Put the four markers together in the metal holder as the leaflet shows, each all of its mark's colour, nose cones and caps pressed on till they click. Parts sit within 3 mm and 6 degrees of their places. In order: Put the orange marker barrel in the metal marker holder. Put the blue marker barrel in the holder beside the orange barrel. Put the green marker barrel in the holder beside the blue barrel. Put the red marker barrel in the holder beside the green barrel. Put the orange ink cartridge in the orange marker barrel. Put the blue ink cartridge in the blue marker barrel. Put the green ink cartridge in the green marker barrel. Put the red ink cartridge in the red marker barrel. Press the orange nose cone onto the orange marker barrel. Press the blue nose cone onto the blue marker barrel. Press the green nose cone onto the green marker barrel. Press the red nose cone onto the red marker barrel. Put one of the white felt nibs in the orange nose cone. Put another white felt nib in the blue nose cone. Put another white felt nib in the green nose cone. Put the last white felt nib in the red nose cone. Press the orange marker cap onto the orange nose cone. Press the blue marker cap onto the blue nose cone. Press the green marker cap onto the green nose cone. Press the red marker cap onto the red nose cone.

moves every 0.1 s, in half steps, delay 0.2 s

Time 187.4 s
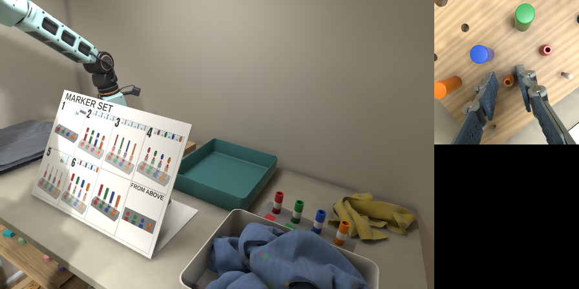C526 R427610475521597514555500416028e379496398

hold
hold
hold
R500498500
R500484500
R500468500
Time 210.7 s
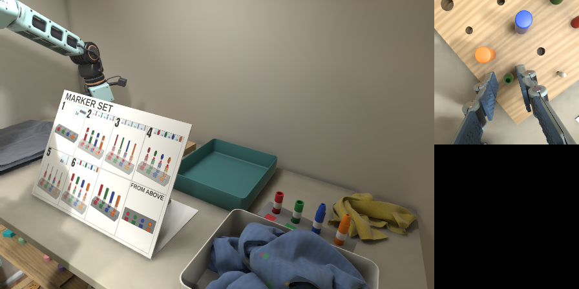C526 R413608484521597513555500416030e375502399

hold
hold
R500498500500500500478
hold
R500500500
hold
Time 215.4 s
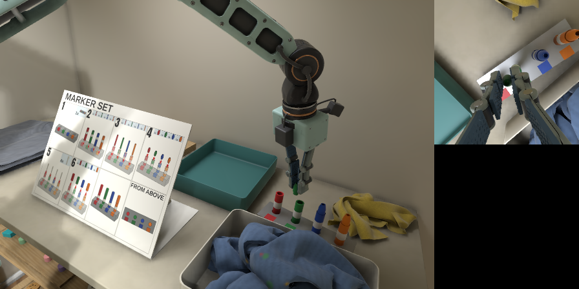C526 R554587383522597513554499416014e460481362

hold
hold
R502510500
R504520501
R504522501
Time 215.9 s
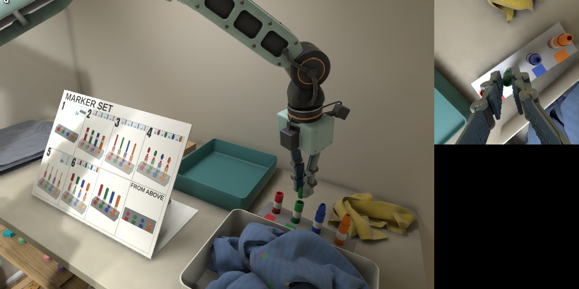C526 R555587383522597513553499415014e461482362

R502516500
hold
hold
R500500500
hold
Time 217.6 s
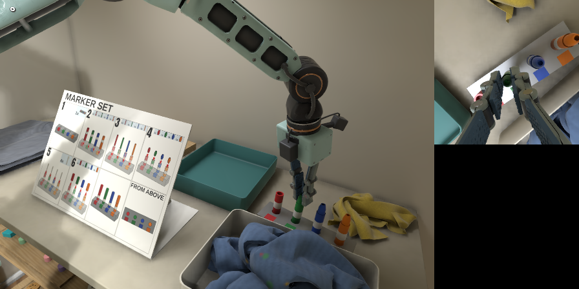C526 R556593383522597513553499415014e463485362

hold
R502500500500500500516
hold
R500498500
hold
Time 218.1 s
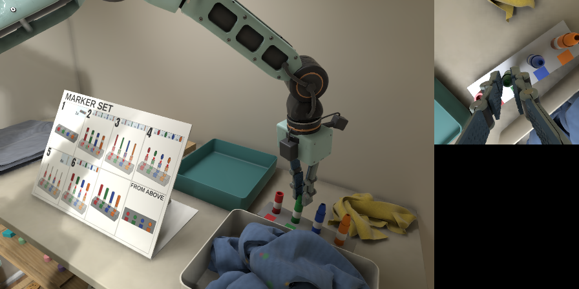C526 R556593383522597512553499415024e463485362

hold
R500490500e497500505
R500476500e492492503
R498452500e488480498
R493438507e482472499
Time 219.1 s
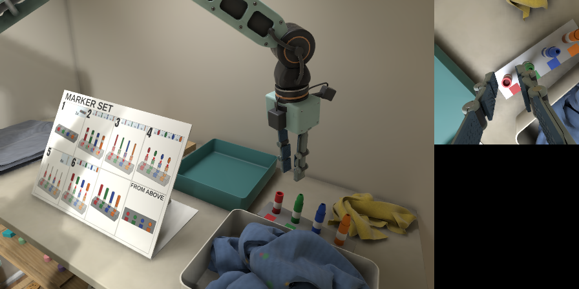C526 R545580395522597513554499416030e451476367

R424508582e451492535
R422510578
R419510572
R416510569
R414510565
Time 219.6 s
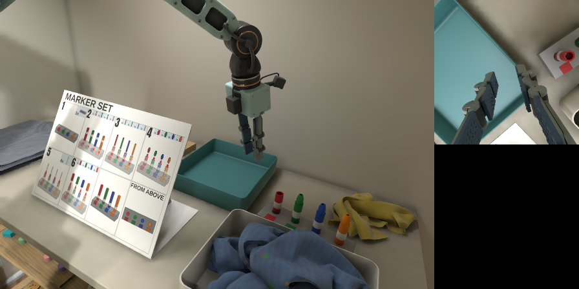C526 R524581417522597513554499416030e437474376

R411512562
R409512560
R408514558
R406514556e439504524
R406514554
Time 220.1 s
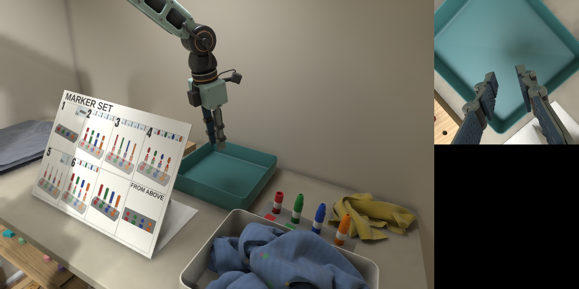C526 R500585434522597514554500416030e421472383

R404514555
R405516552
R405516550
R405516550
R403518553
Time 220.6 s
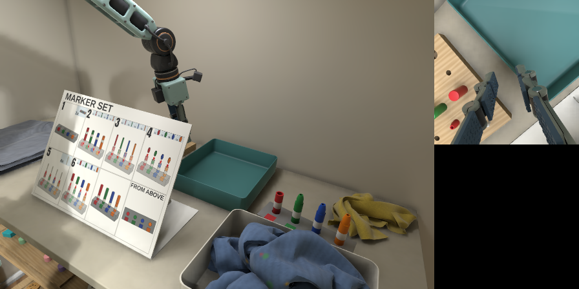C526 R474589449522597514554500416030e405474388

R405518550e444524517
R407518550e444526516
R416516544500498502500e454526514
R429516538e463524510
R450514529e475518508
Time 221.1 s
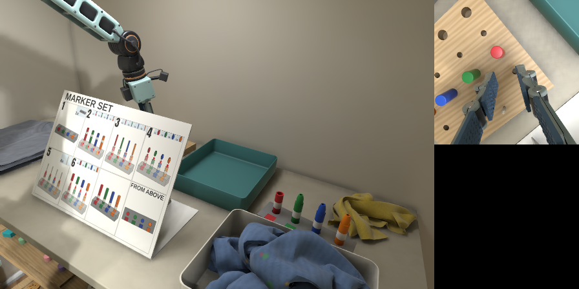C526 R448593462521597514555500416030e389480392

R468512517
R485506507
hold
hold
hold
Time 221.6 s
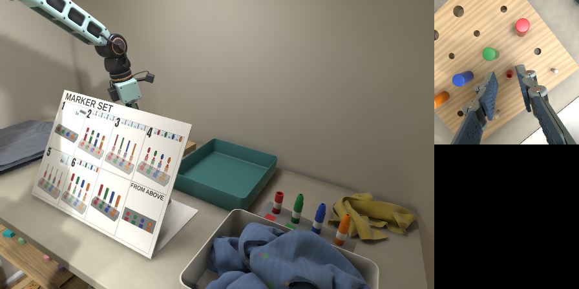C526 R440596467521597514555500416030e385483393

R502520500
R502542500
R502556500
R500554500
R500540500
R500524502500500500500
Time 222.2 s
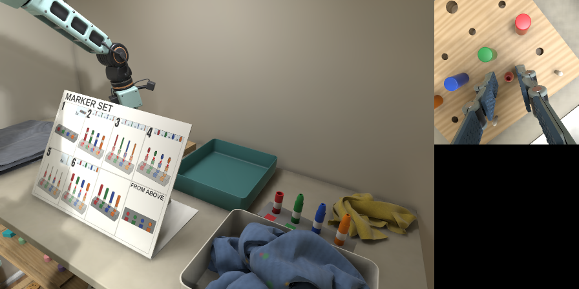C526 R441605466521597514555500416030e387488396

R500512502
R500504500
hold
hold
R500500500500500500478
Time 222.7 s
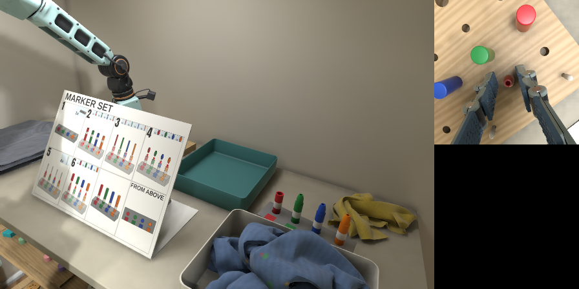C526 R441610467521597514555500416030e387490397

hold
hold
hold
hold
hold
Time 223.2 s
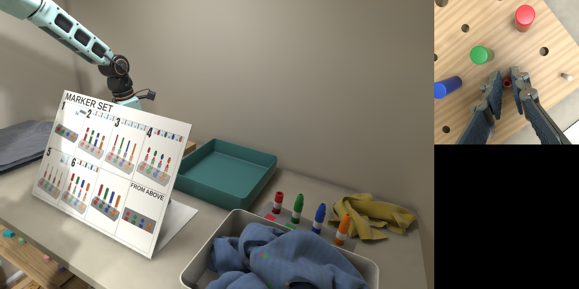C526 R441610467521597514555500416014e387490397

R500498500500500500494
R500484500
R500466500
R500442498
R505428495
R535432482
R569448466
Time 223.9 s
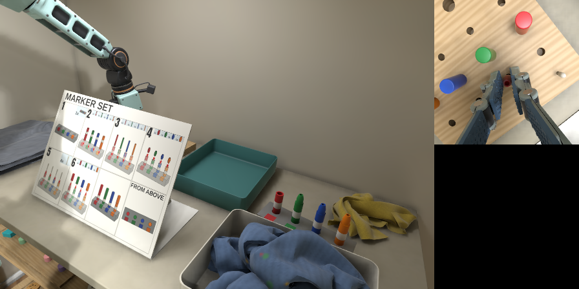C526 R441600466521597514555500417014e386483394

R590464455
R593476452e547478488
R597482449
R595486450
R597488449500502498500
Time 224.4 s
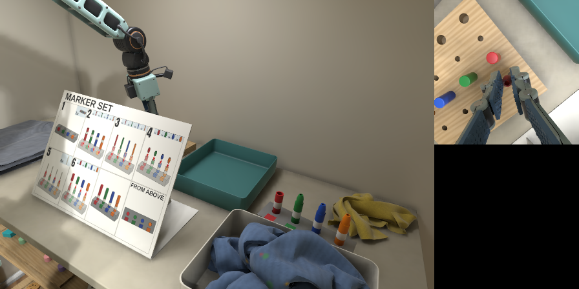C526 R461589456520597514555500417014e399475389

R597488449
R597490447
R597490447
R594490446
R592492446
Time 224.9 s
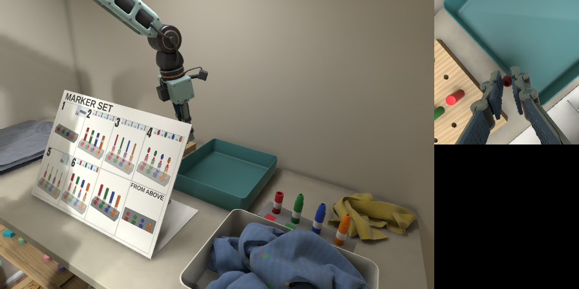C526 R488586441521597513554500416014e415473385

R594494442e556504484
R593496438e556506483
R586496435e557504476
R583496429e556504472
R581498426e554504471
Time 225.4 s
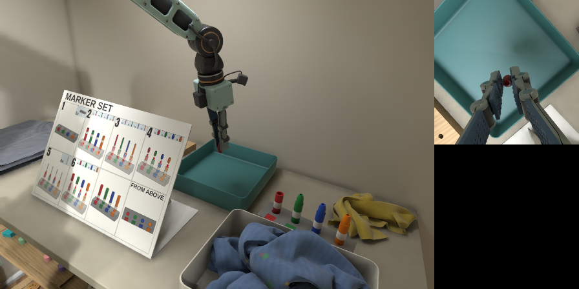C526 R513584425521597513554499416014e432474380

R578500420e554504469
R574500419e551504467
R569502417e549506467
R562506425500500498500
R552510436
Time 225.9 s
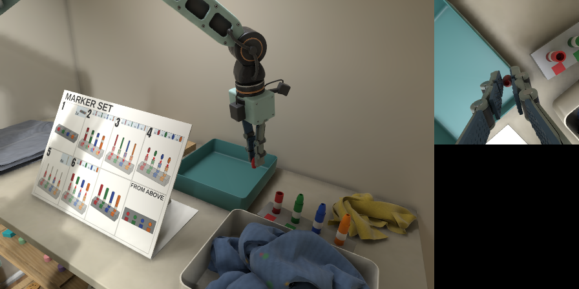C526 R534584404521597513554499416014e446475371

R535512456500502498500
R522512474
R511508490
hold
hold
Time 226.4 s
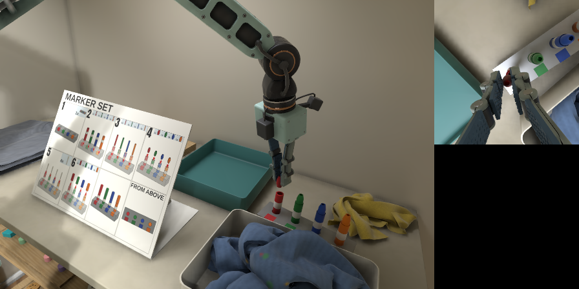C526 R545587391522597513554499416014e453477366

hold
R502510498
R502520498502500502500
R502522500
R502516500
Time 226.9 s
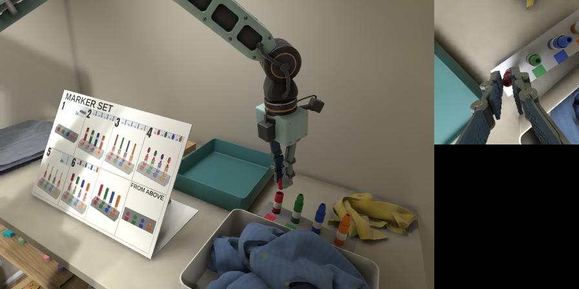C526 R545588390522597513554499416014e454478366

hold
hold
hold
R500508500
R500518500
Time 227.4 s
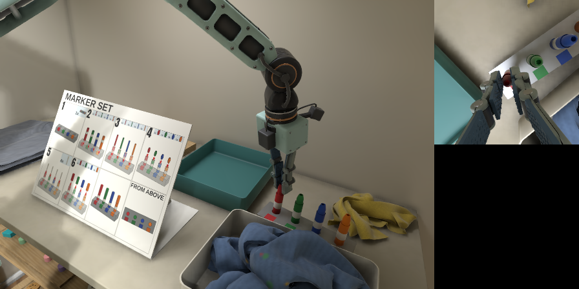C526 R545591390521597513554500416014e455479366

R500520500
R500522500
R500522500
hold
R498508498
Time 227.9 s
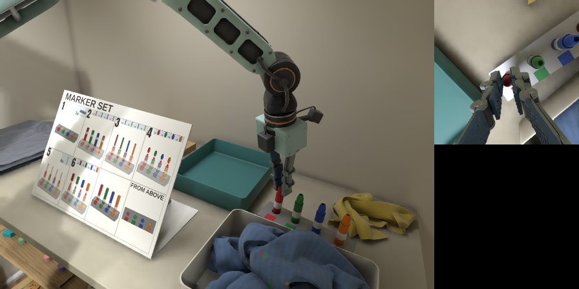C526 R545593391522597514554500416015e456480366

R498498498
R500496498
R500496500
hold
hold
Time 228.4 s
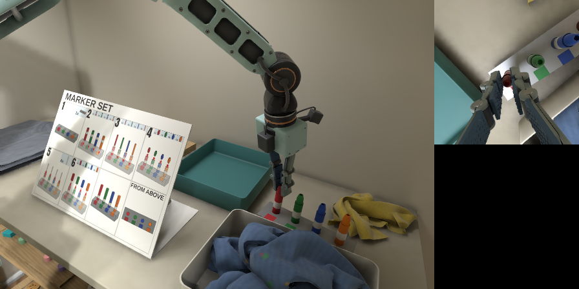C526 R545593390521597513554500416014e456480366

R500500500500500500512
hold
hold
R500498500
hold
R500488500
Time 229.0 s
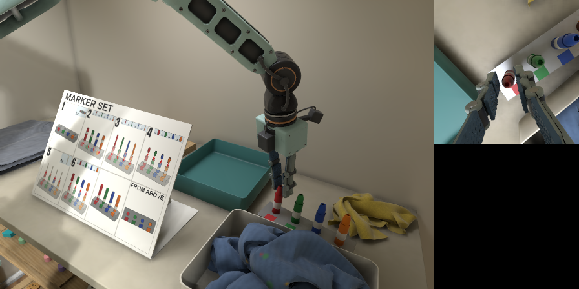C526 R545592390521597513554500416026e456480366

R500476500
R500454500
R493442505
R469456534500506500500
R444486562498510500500e448488539
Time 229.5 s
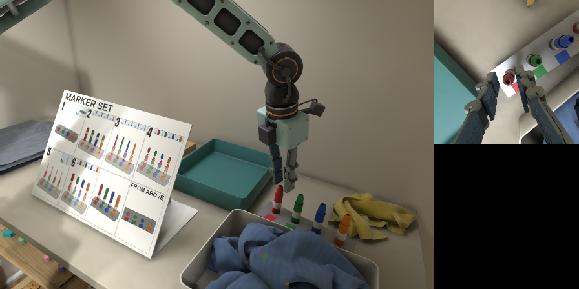C526 R545587390521597513554500416026e454477365

R430502579498512500500e441496548
R428508577498514500500e441498544
R427510571500514500500e442500540
R422512570500514502500e442500538
R418512565500514502500e439500535
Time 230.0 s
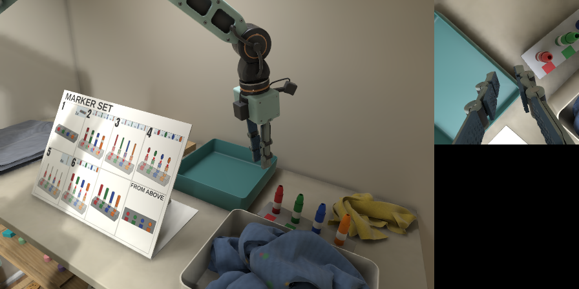C526 R529582408523597511545499410026e437474376

R415512559500512500500
R411512551500512500500
R407514550500514500500
R406514546498514500500
R406514542498512502500
